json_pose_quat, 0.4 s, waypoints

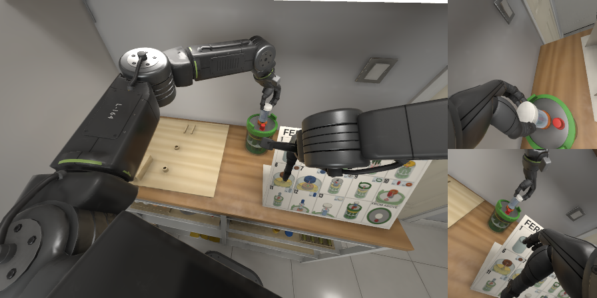R 402 -30 1106, 0 0 -100, 100 0 0, 81, tips 13 -10 103, 18 89 104, 3 90 105, -11 90 102, -24 88 86. L 652 83 1095, -10 6 -99, -85 51 12, 35, tips 12 -13 104, 20 -61 105, 5 -61 105, -8 -36 47, -18 -35 43. Base. Head 24 49. Camera 126 32 1423, 59 27 -76, 41 -91 0
{"right": {"position": [0.402, -0.030, 1.106], "rotation": [0.001, -0.707, -0.707, 0.001], "gripper": 0.081, "thumb": [0.013, -0.010, 0.103], "index": [0.018, 0.089, 0.104], "middle": [0.003, 0.090, 0.105], "ring": [-0.011, 0.090, 0.102], "little": [-0.024, 0.088, 0.086]}, "left": {"position": [0.652, 0.083, 1.095], "rotation": [0.030, 0.491, -0.869, -0.049], "gripper": 0.035, "thumb": [0.012, -0.013, 0.104], "index": [0.020, -0.061, 0.105], "middle": [0.005, -0.061, 0.105], "ring": [-0.008, -0.036, 0.047], "little": [-0.018, -0.035, 0.043]}, "base": [0.000, 0.000, 0.000], "head": [0.419, 0.860]}

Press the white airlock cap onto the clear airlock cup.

{"right": {"rotation": [0.000, -0.707, -0.707, 0.001]}, "left": {"position": [0.650, 0.084, 1.090], "rotation": [0.031, 0.491, -0.869, -0.052], "gripper": 0.020, "thumb": [0.015, -0.047, 0.094], "index": [0.018, -0.044, 0.100], "middle": [0.005, -0.044, 0.099], "ring": [-0.008, -0.035, 0.047]}}
